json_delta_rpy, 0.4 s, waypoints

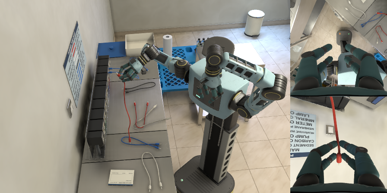R 446 -348 1401, 85 -22 -47, 25 97 -1, 1, tips 18 -9 131, 19 8 132, -19 14 130, -19 -12 130. L 314 156 1500, 0 0 -100, 0 -100 0, 30, tips 19 23 131, 19 -23 131, -19 -23 132, -19 23 131. Base. Camera 1085 691 2325, -45 -59 -67, -76 64 -6

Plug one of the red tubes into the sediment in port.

{"right": {"position": {"x": 0.3, "y": -0.2, "z": -0.1}, "grip": 0.00, "thumb": {"thumb_x": 0.6, "thumb_y": 15.1, "thumb_z": -7.1}, "index": {"index_x": 0.0, "index_y": -20.9, "index_z": -10.8}, "middle": {"middle_x": 0.0, "middle_y": -16.8, "middle_z": -7.5}, "ring": {"ring_x": 0.0, "ring_y": 16.8, "ring_z": -7.7}}, "left": {"position": {"x": 0.3, "y": -0.2, "z": 0.0}, "middle": {"middle_x": 0.0, "middle_y": 0.3, "middle_z": -0.1}, "ring": {"ring_x": 0.0, "ring_y": 0.1, "ring_z": -0.1}}, "base": {"forward": 4.4, "left": 6.6, "turn_left": 0.0}}
